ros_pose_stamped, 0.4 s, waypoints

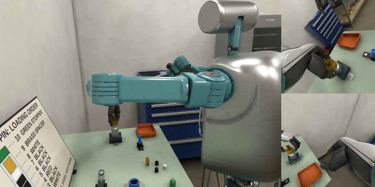R 473 -11 194, 11 53 -84, 98 -21 0, 20, tips 15 22 124, 15 71 125, 6 43 74. L 540 212 105, 0 1 -100, -40 91 1, 44, tips 16 -17 124, 21 -76 125, 4 -76 125. Base. Camera -155 836 493, 62 -74 -27, -77 -63 -4
right_pose: {position: {x: 0.4730, y: -0.0113, z: 0.1942}, orientation: {x: -0.745, y: -0.603, z: -0.221, w: 0.180}}
right_gripper: {position: 0.0202}
right_thumb: {thumb_x: 0.0152, thumb_y: 0.0221, thumb_z: 0.1245}
right_index: {index_x: 0.0151, index_y: 0.0712, index_z: 0.1254}
right_middle: {middle_x: 0.0062, middle_y: 0.0434, middle_z: 0.0740}
left_pose: {position: {x: 0.5403, y: 0.2118, z: 0.1046}, orientation: {x: 0.206, y: -0.978, z: -0.004, w: 0.001}}
left_gripper: {position: 0.0437}
left_thumb: {thumb_x: 0.0156, thumb_y: -0.0173, thumb_z: 0.1242}
left_index: {index_x: 0.0210, index_y: -0.0762, index_z: 0.1251}
left_middle: {middle_x: 0.0038, middle_y: -0.0758, middle_z: 0.1252}
base: {forward: 0.0000, left: 0.0000, turn_left: 0.000}

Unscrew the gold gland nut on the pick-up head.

right_pose: {position: {x: 0.4731, y: -0.0113, z: 0.1943}, orientation: {x: -0.745, y: -0.603, z: -0.221, w: 0.180}}
right_gripper: {position: 0.0207}
right_thumb: {thumb_x: 0.0153, thumb_y: 0.0217, thumb_z: 0.1246}
right_index: {index_x: 0.0149, index_y: 0.0715, index_z: 0.1254}
right_middle: {middle_x: 0.0063, middle_y: 0.0434, middle_z: 0.0732}
left_pose: {position: {x: 0.5401, y: 0.2106, z: 0.1037}, orientation: {x: -0.209, y: -0.978, z: -0.003, w: -0.001}}
left_gripper: {position: 0.0439}
left_thumb: {thumb_x: 0.0158, thumb_y: -0.0166, thumb_z: 0.1241}
left_index: {index_x: 0.0210, index_y: -0.0760, index_z: 0.1251}
left_middle: {middle_x: 0.0038, middle_y: -0.0759, middle_z: 0.1252}
